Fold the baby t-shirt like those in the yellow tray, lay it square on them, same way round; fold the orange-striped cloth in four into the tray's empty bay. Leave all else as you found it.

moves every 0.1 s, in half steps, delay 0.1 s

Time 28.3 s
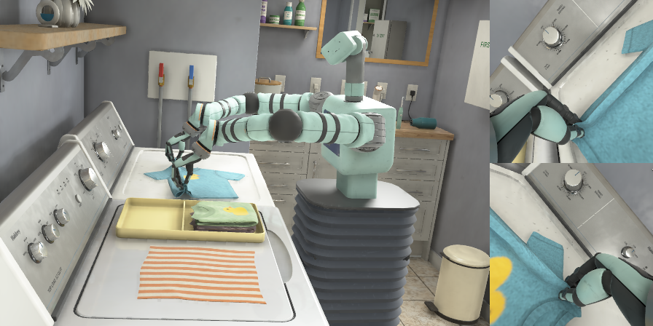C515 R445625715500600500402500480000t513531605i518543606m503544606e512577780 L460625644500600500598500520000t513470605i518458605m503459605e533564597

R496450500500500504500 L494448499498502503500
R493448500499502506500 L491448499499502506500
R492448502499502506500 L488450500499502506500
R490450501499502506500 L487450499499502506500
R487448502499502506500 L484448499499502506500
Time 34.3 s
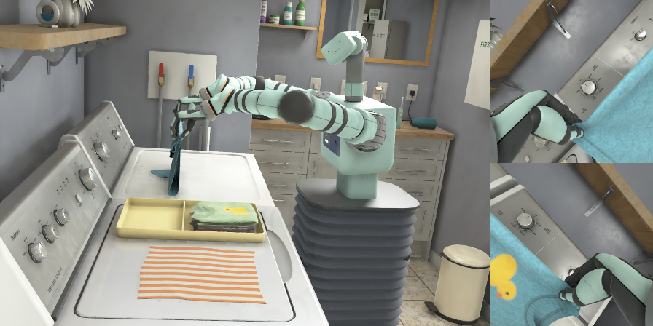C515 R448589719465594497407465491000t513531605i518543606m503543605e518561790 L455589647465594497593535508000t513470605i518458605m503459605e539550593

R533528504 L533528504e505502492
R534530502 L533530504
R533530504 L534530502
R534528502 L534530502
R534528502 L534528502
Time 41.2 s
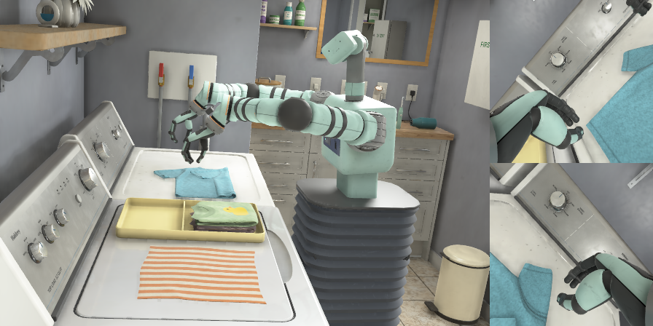C515 R449606709501600500400501491022t513523604i518556605m504558605e511568776 L468607649500600500600500509010t513470603i518449604m504445604e538555592

R463542487 L480540497
R468542487 L480542497
R470546488 L482544496
R474550489 L483546497
R479552492 L487548499
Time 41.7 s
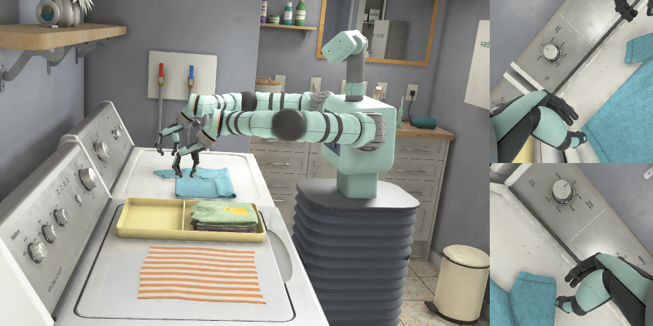C515 R439618705501600500400501491026t512520604i518558605m504559605e508575766 L462619648500600500600500509021t512478605i518444605m504443605e535563594

R484550492 L489546498
R489542495 L491536499
R494528499 L496524500
R498514499 L500512500
hold
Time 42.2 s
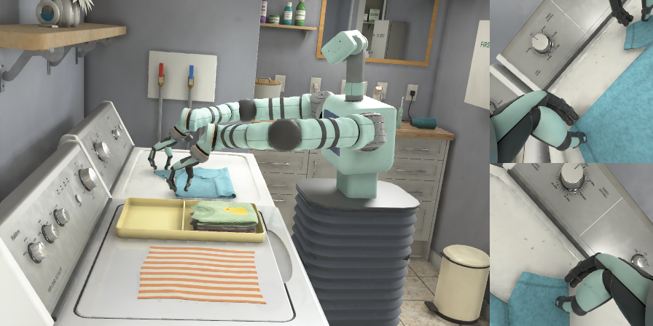C515 R434630703500600500400500491026t512520604i518558605m504559605e508582761 L459630647500600500600500509021t512478605i518444605m504443605e533570597

hold
hold
R502506501 L502506501
R502510501 L502510501
R503510499 L502512501
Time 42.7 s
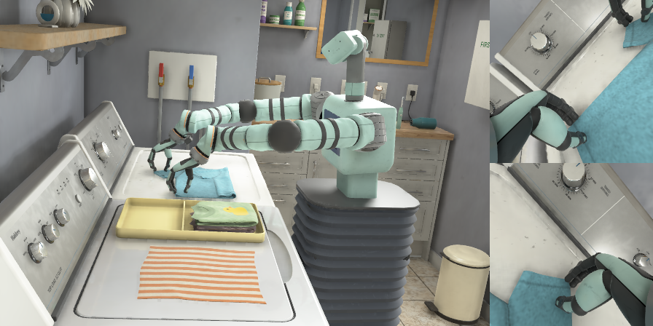C515 R434631703500600500400500491026t512520604i518558605m504559605e508582760 L458631647500600500600500509021t512478605i518444605m504443605e533571597

R503510499 L503512499
hold
R502502501
Rt501499500i500501500
Lt501501499
Rt500503500i500498500m500497500 Lt501495500i500502500m500503500
R504502500t500505500i500496500m500495500 L503502502t500494500i500505500m500505500
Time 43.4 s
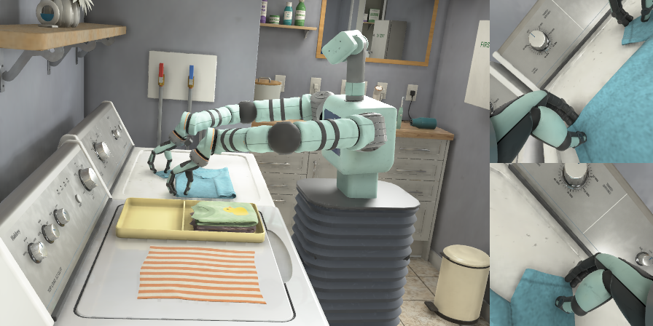C515 R434633703500600500400500491026t513520604i518558605m504559605e508583760 L459633647500600500600500509021t512477605i518444605m504443605e533572597

R508502503m500495500 L506502501t500495500m500505500
R508502503t500504500i500496500m500495500 Lt500495500i500505500m500505500
R507502500t500504500i500496500m500495500 L506502499t500495500i500505500m500505500
R507502500t500504500i500496500m500495500 L507502500t500495500i500505500m500505500
R509502501t500504500i500496500m500495500 L507502500t500495500i500505500m500505500
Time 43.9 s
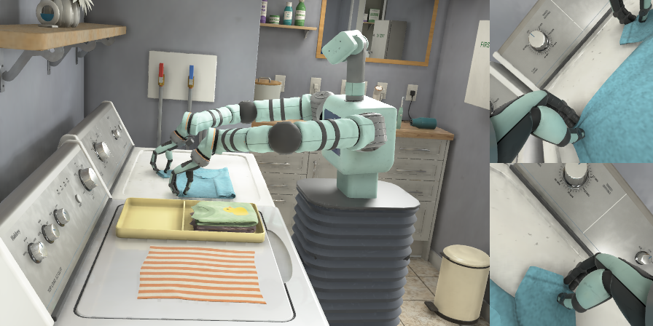C515 R435633703500600500400500491014t513526604i518553605m504552605e508583761 L460633647500600500600500509008t513471605i518450605m504450605e533572596

R509502501t500504500i500496500m500495500 L507502500t500494500i500506500m500506500
R508502503t500504500i500496500m500495500 L506502501t500494500i500506500m500506500
Rt500504500i500496500m500495500 Lt500494499i500507498m500506499
Rt500504500i500496500m500495500 Lt500493499i500505499m500504499
Rt500505500i500496500m500494500 L503504499t502480493i499513495m501508496
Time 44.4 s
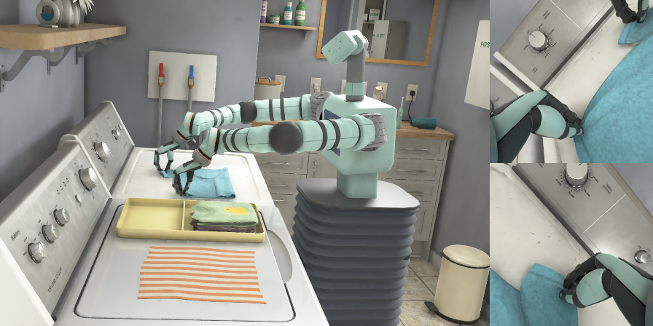C515 R437633703500600500400500491001t513532604i518547605m504544606e508583763 L461633647500600500600500509000t513467606i518456606m503456607e534572596

Rt500506500i500495500 Lt504467483i498518490m501512493
R503504499t500504500i500494499 Lt507457473i495525484m501517490
Rt500502499i500493498m500498499 Lt507462476
Rt501516495i499491497m500494497 Lm501514492
Rt503531486i497482491m501489493
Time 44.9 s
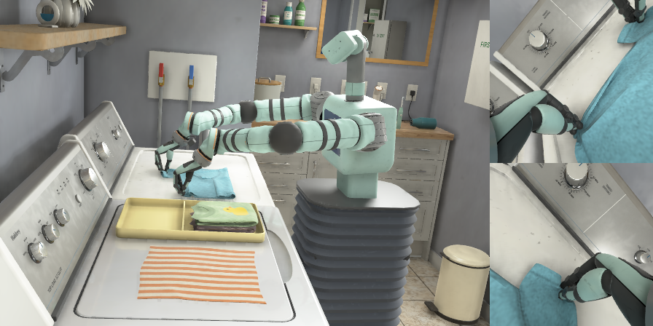C515 R437633703500600500400500491000t513531606i518543606m503541607e508583763 L461633647500600500600500509000t511456603i518463604m504461605e534572596

Rt506543475i496475485m502485490
Rt506544473i496473484m502485490 Lt507468478
Rm502487492
hold
hold
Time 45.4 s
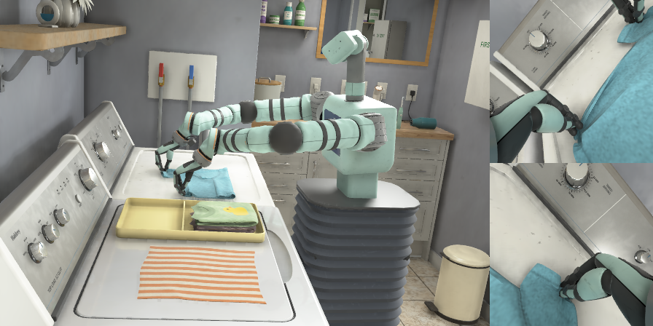C515 R437633703500600500400500491000t513534606i519544606m503537604e508583763 L461633647500600500600500509000t511453602i518463604m504463604e534572596

Lm501506496
hold
R502500501 L502500501
R502492501 L502496501t508472480
R504482500501500503500t506542474 L503492499499500502500i496521486
R509472501 L504490500
R513466501501500503500 L508488503500500504500
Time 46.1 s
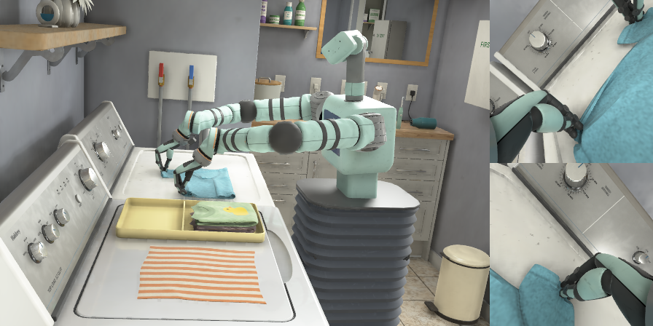C515 R437631703499600500400499491000t513534606i518544606m503537605e508583763 L461632647500600500600500509000t510451601i518464603m504467601e534571595

R515464502500500504500 L509488501
R518466502e502478520 L507490500500500504500
R520468503500500504500 L507492500500500504500e503490495
R524470503500500504500 L509492501500500504500
R528470504500500504500 L511490502499500506500
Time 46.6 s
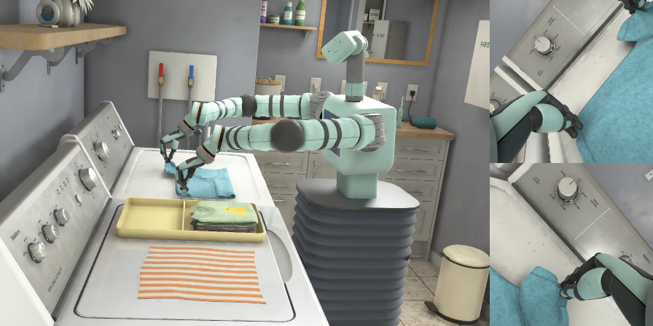C515 R441622704495600500401495491000t513535606i518544606m503537605e509577768 L462629647496600500600504509000t510450601i518464603m504467601e535569594

R534474502499500506500 L511492502499500506500t502513504i500495502m499491504
R536478503499500506500 L512494500501500506500
R536484503501500506500 L513496501500500507500i500496501
R537488502500500507500 L512496503500500507500t501503501i500503499m499493503
R538492503499500506500 L513498501499500506500t501502500m499494503
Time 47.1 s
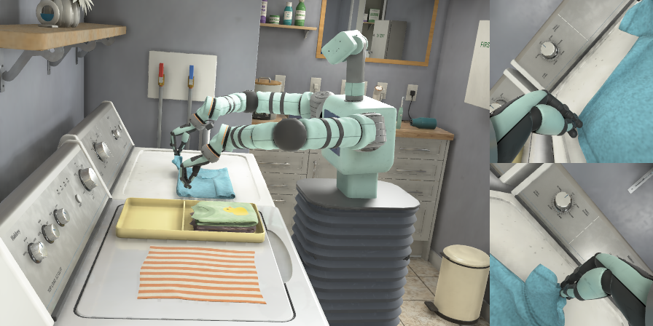C515 R449615705489599499401489491000t513535606i518544606m503537605e510574775 L465627648490599499599510509000t511454601i518460605m504467601e536569592

R541494506499500506500 L514498500497500508500t500504501i501501500m499493504
R542496505500500507500 L513500501499500509500t500510503i501498500m498492504
R541498502500500507500 L515500502499500509500t499510504m498492505
R540500504499500509500 L513500501499500509500i500498500
R540504504500500507500 L512500500500500507500t499509504i501498500
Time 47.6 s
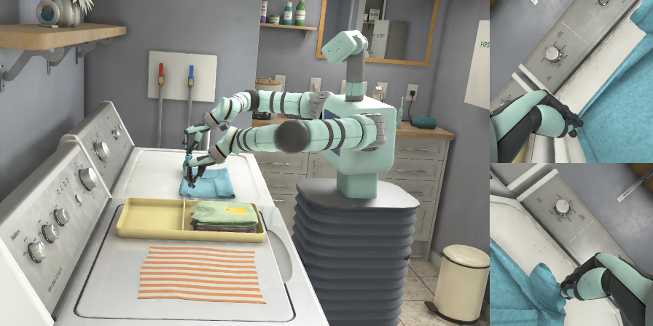C515 R460613705482598498402482491000t513535605i518544606m503537605e512574780 L468627648482598498598518509000t512455601i520460605m504466601e538569589

R538510503499500506500 L512502500500500507500i501498499
R538514503499500506500 L512504500500500507500i501498499
R537518504500500507500 L512504503499500506500t498510503
R536520503500500507500 L512502503499500506500
R536522503499500506500 L511504502500500507500
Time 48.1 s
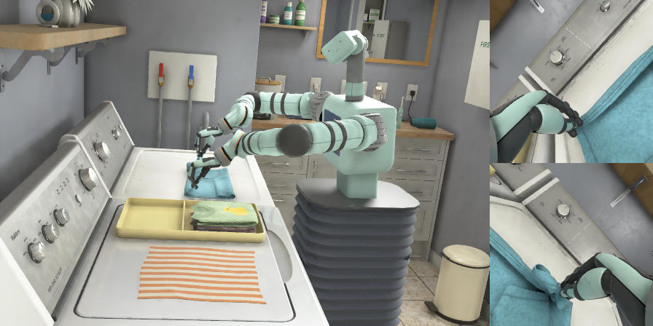C515 R470616706475597497404475491000t513535605i518544606m503537605e514576784 L470627648475597498597525508000t512455603i520459604m504466602e539571588

R533522504500500504500e502512504 L512504500500500507500t497510503i501498501
R531524503501500506500e502512501 L512504500499498506500e501502498
R529526502500500504500 L509504501499500506500
R527528502500500504500 L508504503500500504500
R525528501500500504500 L509506501500500504500
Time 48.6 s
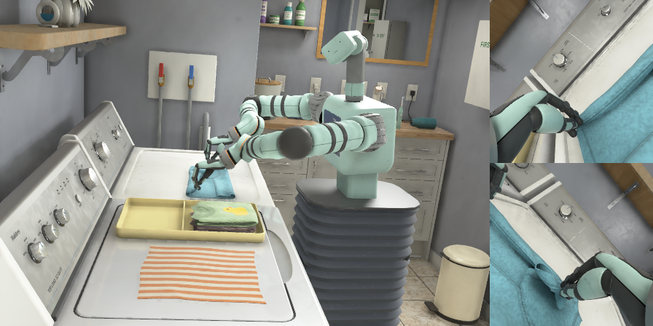C515 R478622707469595497405469491000t513535605i518544606m503537605e516581785 L473628648469595497595531508000t512455603i521458604m504465602e540573587

R521524501500500504500 L509504501500500504500
R515518502500500504500 Li501498501
R509512501 L504502500499500502500
R504504500 Lt496510503
hold
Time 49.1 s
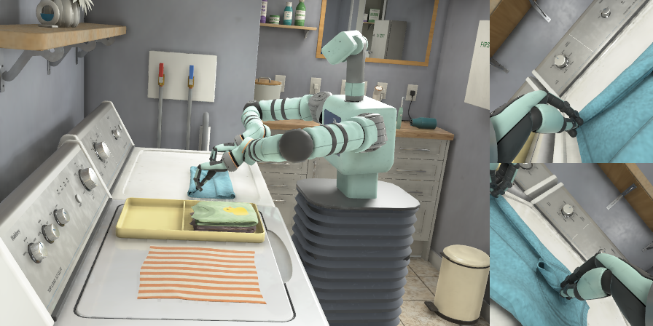C515 R482628708466594496407466491000t513535605i518544606m503537605e517586786 L474629648466594497594534509000t512455603i521458604m504465602e540575586

Li501498500
hold
hold
Li501498501
hold
hold
hold
hold
hold
hold
hold
hold
hold
hold
hold
hold
hold
Lm499493503
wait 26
Lm500494503
hold
L502498501501500498500t495511502i501500500m500493504
L502494501500500496500t495516502i502494501m499488504
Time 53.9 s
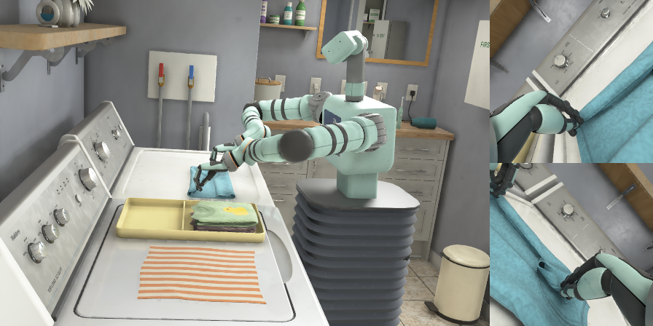C515 R482628708466594496406466491000t513535605i518544606m503537605e517586786 L474629648466594497594534508000t513456603i522457604m504464601e540575586

L501492503501500491500t495520502i501487501m499482504
L497488505501500487500t494523503i501484501m499483503
L496486510502500485500t496517501i499490500m500489501
L497488512502500482500t499508500m500494500
L496492514501500479500t501503500i498499500
